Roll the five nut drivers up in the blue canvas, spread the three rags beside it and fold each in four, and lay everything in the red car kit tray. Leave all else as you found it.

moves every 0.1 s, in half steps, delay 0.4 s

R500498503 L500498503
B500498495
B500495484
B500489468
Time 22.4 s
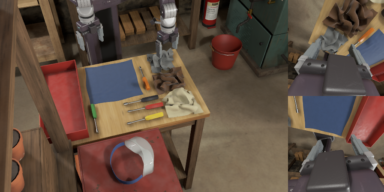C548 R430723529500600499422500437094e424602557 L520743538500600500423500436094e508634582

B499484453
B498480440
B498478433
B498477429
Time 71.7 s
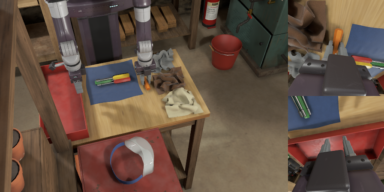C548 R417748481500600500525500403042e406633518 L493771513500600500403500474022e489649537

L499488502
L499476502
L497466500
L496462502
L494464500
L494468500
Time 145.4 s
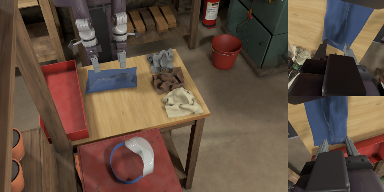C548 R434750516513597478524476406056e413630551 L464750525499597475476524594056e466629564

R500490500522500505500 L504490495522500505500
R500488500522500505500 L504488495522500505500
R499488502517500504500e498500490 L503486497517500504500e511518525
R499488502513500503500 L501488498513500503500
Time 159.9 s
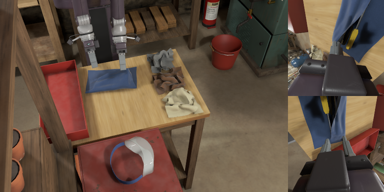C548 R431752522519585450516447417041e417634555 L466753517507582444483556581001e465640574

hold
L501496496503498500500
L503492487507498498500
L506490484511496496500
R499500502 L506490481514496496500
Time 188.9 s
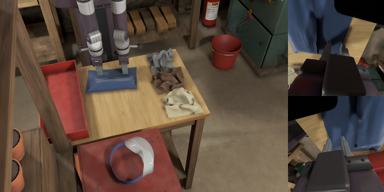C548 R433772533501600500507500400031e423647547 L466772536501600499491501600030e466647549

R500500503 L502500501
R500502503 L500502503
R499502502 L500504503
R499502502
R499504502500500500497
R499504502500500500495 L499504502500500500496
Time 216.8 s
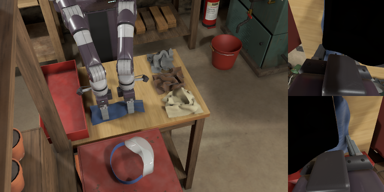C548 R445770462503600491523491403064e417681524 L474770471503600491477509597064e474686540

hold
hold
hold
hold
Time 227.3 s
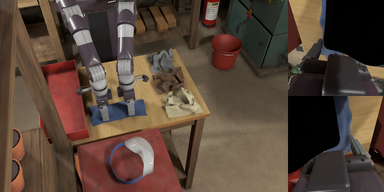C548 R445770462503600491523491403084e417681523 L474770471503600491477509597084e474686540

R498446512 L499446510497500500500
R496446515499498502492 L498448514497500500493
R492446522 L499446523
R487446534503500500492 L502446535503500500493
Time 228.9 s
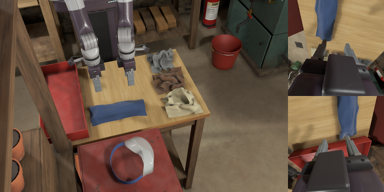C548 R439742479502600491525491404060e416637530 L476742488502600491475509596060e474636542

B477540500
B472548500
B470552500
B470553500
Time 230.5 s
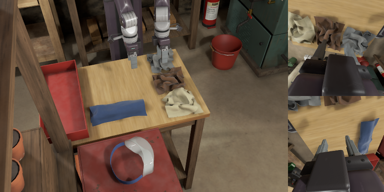C548 R477742515503600492525491404060e454638566 L514742525502600491475509596060e513636579

hold
hold
hold
R504498519498500499497 L509498521497500500496
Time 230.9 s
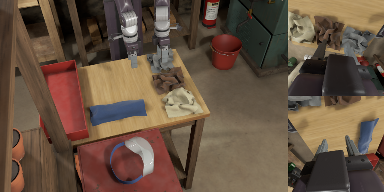C548 R478742516502600491525491404060e454637567 L514742525502600491475509596060e513636579

R510500540 L518500541497500500493
R516500558497500497497 L526500559496500502500
R520500566497500497493 L531502568496500502497
R524502577495500496500 L535504579496500502500
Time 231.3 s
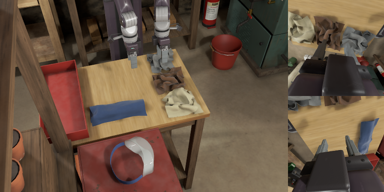C548 R477742516503600491525491404060e454637567 L514742526502600491475509596060e513636579

R524504583495500496497 L537504583494500500496
R524502583498500496500 L538504585494500500500
R524502580498500496497 L537504583496502502497
R522504573497500497500 L534502578496502502500
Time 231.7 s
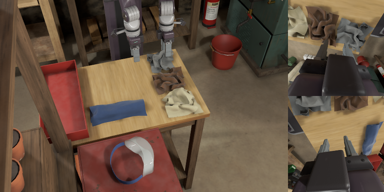C548 R481743528505599489525488404050e456632572 L520743539501599488475512596050e516629583

R520502566497500497496 L531502568497500500497
R514500554498500496500 L523504559497500500500
R509500539 L514504546
R503502518 L505504525
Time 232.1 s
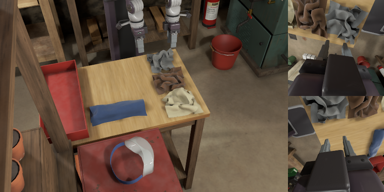C548 R487744546507599486525485404044e461627580 L528744556500599484475515596043e523622588

R500502506
hold
hold
hold
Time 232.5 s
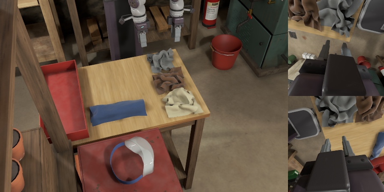C548 R490744556509598484524483405040e464626587 L533744566499598481475518595040e526623600

hold
R497498503 L497498503
L497498503
hold
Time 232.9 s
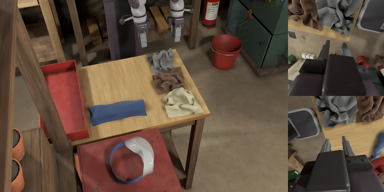C548 R490745555509598485524483404040e464626587 L533745566499598482475517595040e527623601

hold
R505506512504506501497 L498506512497496503497
R512514523507514504493 L498514524494492508494
R518522531512518505500 L497522534492490509500
R521528534513522506497 L499526538492488512497
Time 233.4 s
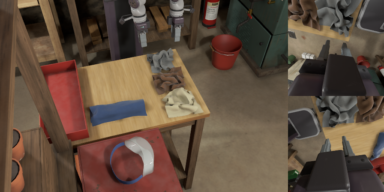C548 R490745556509598485524483404040e464626587 L532745567499598482475517595040e527623601

R521532534513522506500 L496532539492488512500
R520532530513520506496e517518499 L497534534494488510497e504540542
R516532524510516503500e514518496 L497534529496492507500e508530515
R510532516507512504500e512518495 L496532520498494506500e511524496
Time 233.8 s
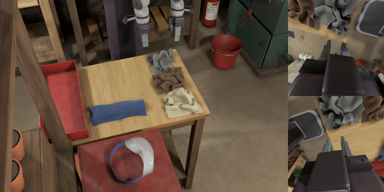C548 R493748560505599491514490401029e467628587 L532748572495597478469520593031e526628610

R504528508e511516493 L497528510e509522489
R500528506 L496528502
R499526502 L495526496
R496526502 L495522493
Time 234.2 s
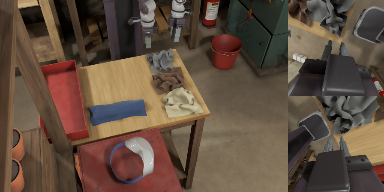C548 R497756566501600499501499400026e473635587 L532756578490596473461521590028e527636619

R496520502 L495518493
R499514502 L495512493500500500500
L497506497
R499500502
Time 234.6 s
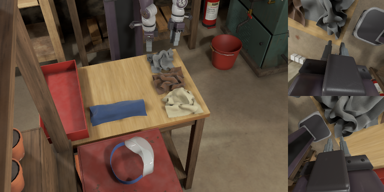C548 R498762567500600500499500400026e476641586 L532762577489596473460521589028e528642617

hold
hold
hold
hold
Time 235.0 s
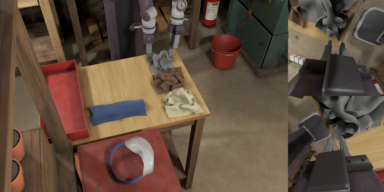C548 R498765567500600500499500400026e477644585 L531765576489596473460520589028e528645615

R497500500
R498500499 L497500500
hold
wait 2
R499504502 L497502500503500500500
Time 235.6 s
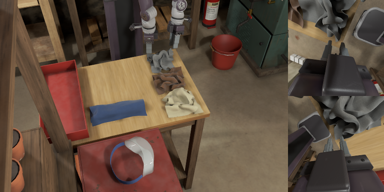C548 R498765567500600500499500400026e477644585 L531765576489596473460521589028e528645615

R499508502 L496508502504500498497
R497514500 L494514500505500497500
R497518500 L494516498508498496500
R497518500 L495516496510498498500
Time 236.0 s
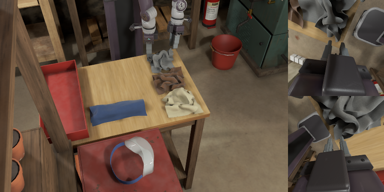C548 R498765566500600500499500400026e477644585 L531765576489596473460520589028e528645615

R499518502 L496516499508498499500
R499514502 L496512499507500498500
R499510502 L497508500
L497502500501500498500
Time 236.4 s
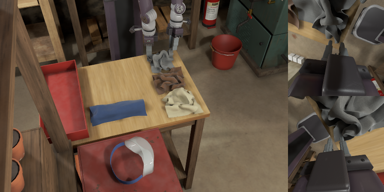C548 R498769566500600500499500400026e477647585 L531768575491597479459516590025e528646610

hold
L499498502
hold
hold
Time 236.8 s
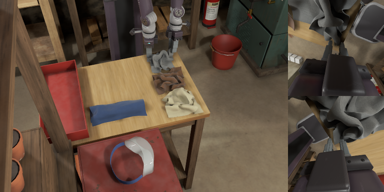C548 R498772566500600500499500400026e478650584 L530771575492598483459513590025e529648604

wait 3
L498498499
hold
L499498502
hold
hold
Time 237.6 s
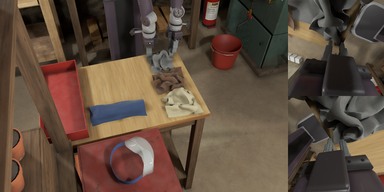C548 R498772566500600500499500400026e478650584 L530771575492598483459513590025e528648604

R499500502
R499502502 L497500500
R499502502 L497502500
R497502500500500500495 L499502502500500500495
R497502497 L499502502
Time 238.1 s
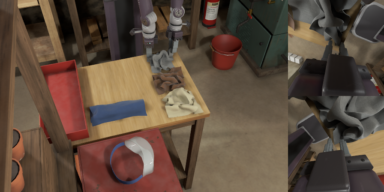C548 R498772566500600500499500400026e478650584 L530771575492598483459513590025e529648604

R497502497500500500496 L497502500500500500496
R497502497
R497502497500500500496 L499500502500500500496
R498502496 L499502502
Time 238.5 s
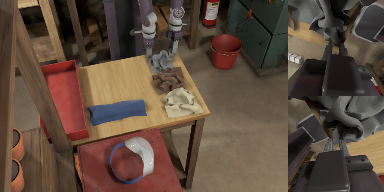C548 R498772566500600500499500400021e478651584 L530772575492598483459512590020e529649604

R498502496500500500497 L499502502500500500497
R498502496
R498502496500502500497 L498500499500500500497
R498502496
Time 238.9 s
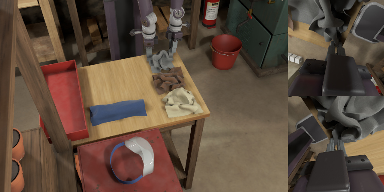C548 R498772565500600500499500400013e478651584 L530772575492598483459512590012e529649603

R498502496500500500497 L500502500500500500497
R498502496
R498502496
R498502499 L500500500498500499504
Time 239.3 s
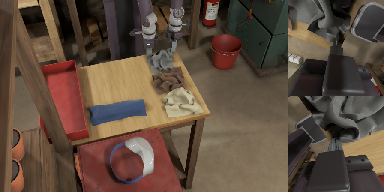C548 R498772564500600499499499400004e477651583 L530772575492598483459512590002e529649603

hold
R499502502502500501504
hold
R499502502
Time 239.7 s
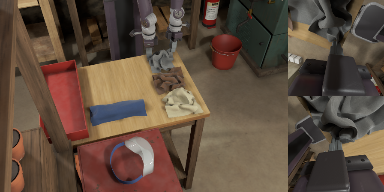C548 R498772563500600499499499400002e477651583 L530772575492598484459512590002e529649603

R499502502500500500500
hold
hold
R499494502500498500500 L498492499504500501500
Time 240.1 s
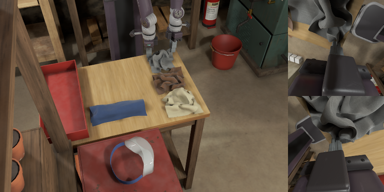C548 R498772563500600500499500400002e477651582 L530772575492598483459512590002e529649603

R497484503500496500500 L500484500510500501500
R495476503500494500500 L499474502514502502500
R493468502500494500500 L499466502517502501500
R493462502500492500500 L497460503517502501500
R492460504500492500500 L498460506516502500500
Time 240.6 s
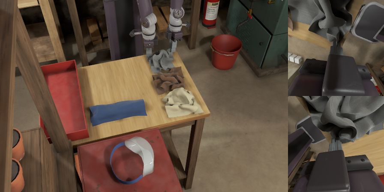C548 R498771563500600500499500400002e477651582 L530772575492598484459511590002e529649602

R489458504502492501500 L499460507511502499500
R485456503502492501500 L499458507510504498500
R479454503502492501500 L496454507508504496500
R476452503502492501500 L497454510508504496500
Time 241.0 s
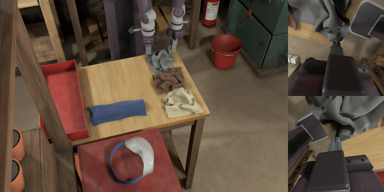C548 R497765563500600500504500400002e475645583 L530765574491599496460501592002e532640590

R473448504500492500500 L497450510507506495500
R472446502501492498500 L499448510505506494500
R472446502503492500500 L498446509505506494500
R473446504503492503500 L498446509505506494500
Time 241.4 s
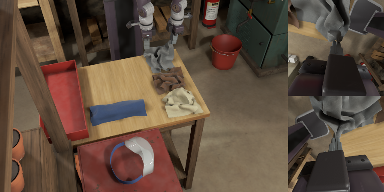C548 R494756564500600500510500401002e472636585 L530756575492600503462494592002e531630585

R475446505502492501500 L496444507502506494500
R476442506502494501500 L495440509502506494500
R475438508502494501500 L494438510501508493500
R475436508502494501500 L492436512501508493500
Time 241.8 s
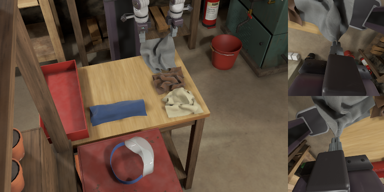C548 R489745564500600501516501401002e466626586 L530745577496600507466492594002e528620589

R477438509502494501500 L490438512500506494500
R479444509502496501500 L491444511500506494500
R485454506503496500500 L492454509500506494500
R489468504 L495468506500504497500
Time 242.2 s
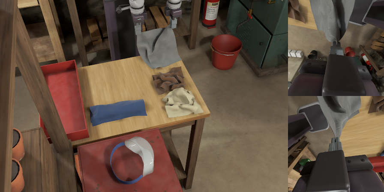C548 R483732565500600502521502402002e460615590 L530732579502600508470493595002e524610597

R493484502 L497484503
hold
hold
hold
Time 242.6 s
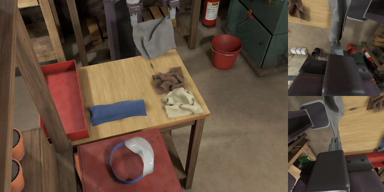C548 R479721567500600503524503403002e453607595 L528720581507600507474495596002e520601606

hold
hold
hold
R500498503
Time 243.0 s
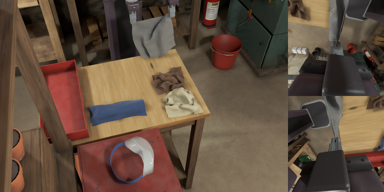C548 R478719566499600504525504403002e452606596 L528719581507600507475495597002e519600608

hold
hold
hold
hold
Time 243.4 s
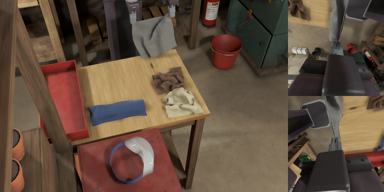C548 R478719567499600504525504403002e452606596 L528719581507600507475495597002e519600608

hold
hold
hold
hold
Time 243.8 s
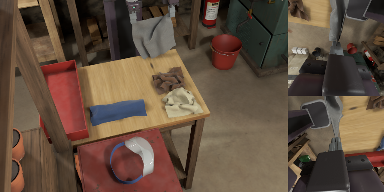C548 R479719567499600504525504403002e452605596 L528719581507600507475495597002e519600608

hold
hold
hold
hold
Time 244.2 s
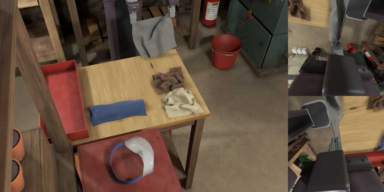C548 R479719567499600504525504403002e452605596 L528719581507600507475495597002e519600608

hold
hold
hold
hold
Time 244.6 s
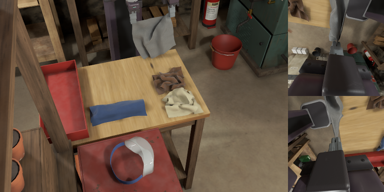C548 R479719567499600504525504403002e452605596 L528719581507600507475495597002e519600608

hold
R489496504 L489494504500502497500
R476492506 L479490506
R467488508 L469486508500500497500
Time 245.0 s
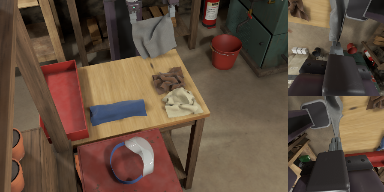C548 R479719567499600504525504403002e452606596 L528719581507600507475495597002e519600608

R458484509 L461484509
R454484511 L457484511500500497500
R454484511 L457484511500500497500
R455484509 L460484510500500497500
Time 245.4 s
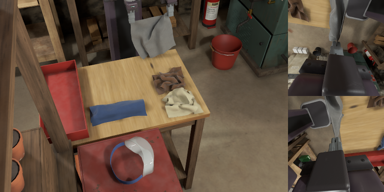C548 R476718567500600503525503403002e450605597 L525718581508599507475495597002e517599609

R459484508 L464486509500500497500
R468488507 L472490508
R479492506 L479492506501500498500
R489496504
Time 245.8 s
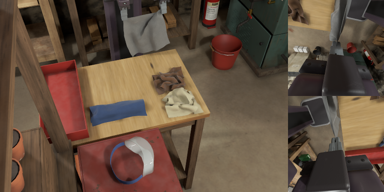C548 R466714569500600503525503403002e444601600 L516714583511599507475496597002e512597612

hold
hold
L500498503
hold
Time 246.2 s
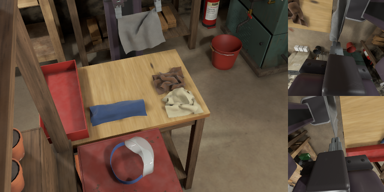C548 R460713570500600503525503403002e440598602 L510712584513599507475497597002e508596614

hold
B502495500
B505484500
B508470500
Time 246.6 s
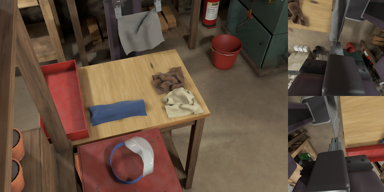C548 R460713570499600504525504403002e440598602 L511712584512599507475496597002e508596614

B512458500
B515448500
B516443499
B517440499
